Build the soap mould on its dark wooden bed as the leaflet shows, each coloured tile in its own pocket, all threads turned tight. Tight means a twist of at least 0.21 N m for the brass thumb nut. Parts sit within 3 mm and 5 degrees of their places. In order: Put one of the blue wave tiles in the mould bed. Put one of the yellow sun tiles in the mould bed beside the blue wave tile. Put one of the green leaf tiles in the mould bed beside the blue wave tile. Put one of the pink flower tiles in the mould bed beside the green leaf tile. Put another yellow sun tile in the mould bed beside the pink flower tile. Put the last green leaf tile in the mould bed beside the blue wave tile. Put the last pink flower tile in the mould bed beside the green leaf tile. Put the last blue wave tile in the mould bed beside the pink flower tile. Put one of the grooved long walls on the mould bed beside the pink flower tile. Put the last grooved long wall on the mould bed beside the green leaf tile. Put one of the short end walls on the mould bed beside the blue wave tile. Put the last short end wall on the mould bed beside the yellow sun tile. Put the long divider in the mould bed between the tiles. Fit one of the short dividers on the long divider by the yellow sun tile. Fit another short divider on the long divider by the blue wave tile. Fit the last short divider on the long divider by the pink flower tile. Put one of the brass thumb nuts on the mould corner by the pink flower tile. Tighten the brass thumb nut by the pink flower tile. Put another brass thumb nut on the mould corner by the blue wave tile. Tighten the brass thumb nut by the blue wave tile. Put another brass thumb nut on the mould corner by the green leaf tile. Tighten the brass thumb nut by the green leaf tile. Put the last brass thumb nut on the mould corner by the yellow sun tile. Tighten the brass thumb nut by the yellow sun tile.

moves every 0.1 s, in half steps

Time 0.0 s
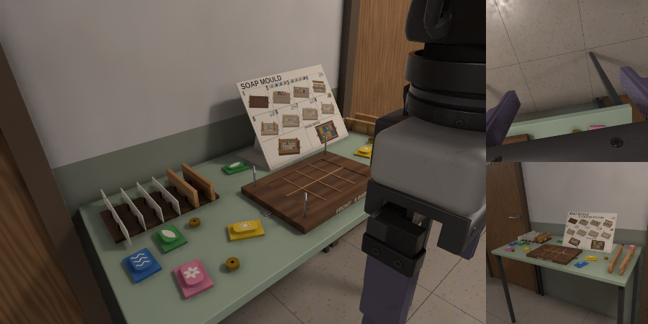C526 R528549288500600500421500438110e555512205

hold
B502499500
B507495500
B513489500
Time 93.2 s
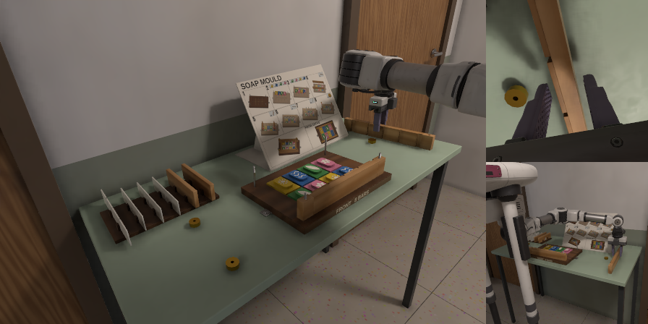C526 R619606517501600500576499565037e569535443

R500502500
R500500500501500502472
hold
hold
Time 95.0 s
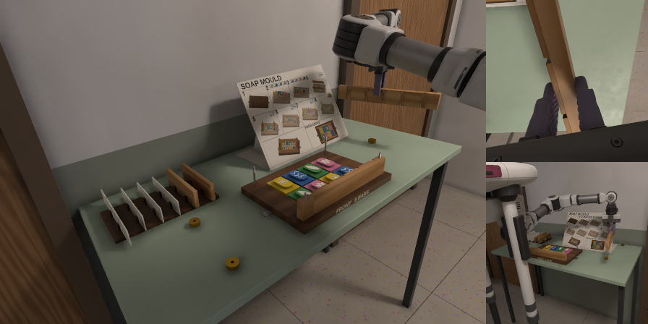C526 R609568510500600501564499577020e562516435

R408464432499460498500
R401488427497456499500
R400496425497454499500
R400500425497452499500e435496406
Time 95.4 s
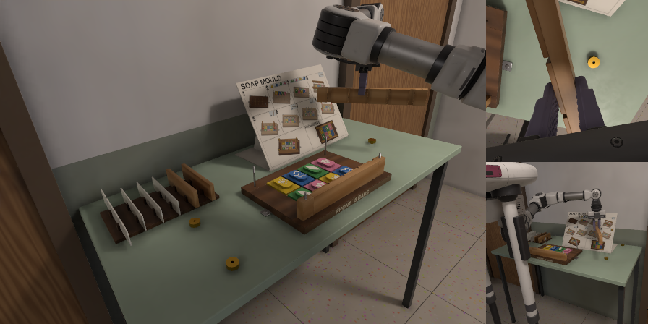C526 R589566494500600501536499593020e546511417

R399500423499454498500
R397502424500454500500
R397500424498454501500
R399500423497454499500
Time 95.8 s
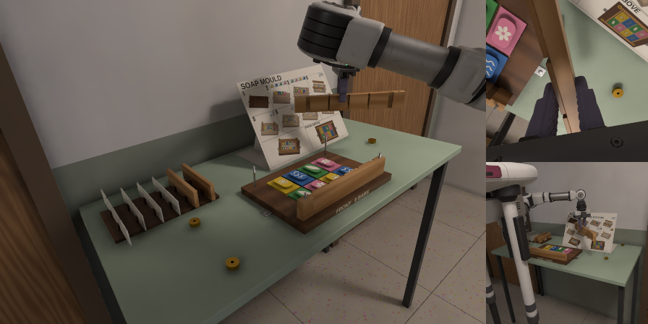C526 R567566478500600501503499600020e535509396

R400500425499454498500
R400498425500454500500
R400498425498454501500e485500406
R400500425497454499500
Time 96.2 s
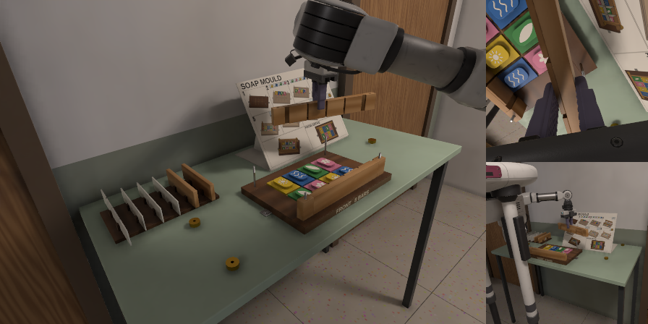C526 R546566463501600501469499595020e531508376

R401506427499456498500
R407522430500458500500
R417540436500462500500
R441556455500474500500
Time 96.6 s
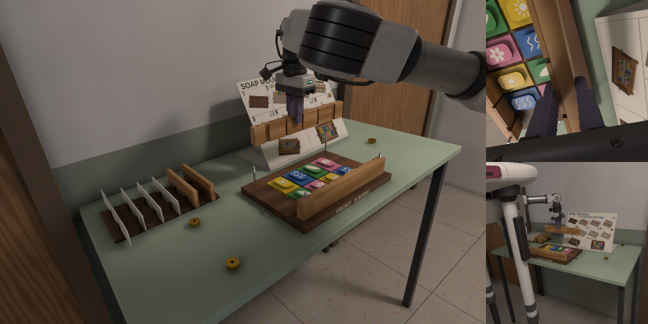C526 R527572449501600501443500582020e530510359

R463562475500484500500
R485550490
R496532497
R500514500
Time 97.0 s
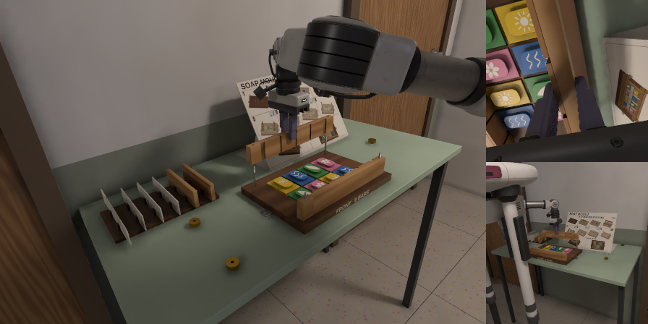C526 R524581446501600501440500580020e528515356

R501504502500500500500
hold
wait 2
R498502501
R498508501498500501500
